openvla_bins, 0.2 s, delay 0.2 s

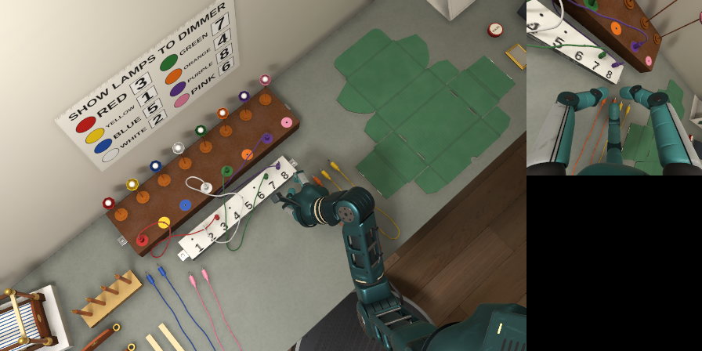R 87 28 1359, -22 -35 91, 74 -66 -8, 21, tips 0 -19 152, 16 9 152, -16 9 152. Base. Camera 2211, 0 -30 -96

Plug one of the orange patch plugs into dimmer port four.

143 134 138 144 115 105 35 128 128 128 128 128 128 128 128 128 128 128 128
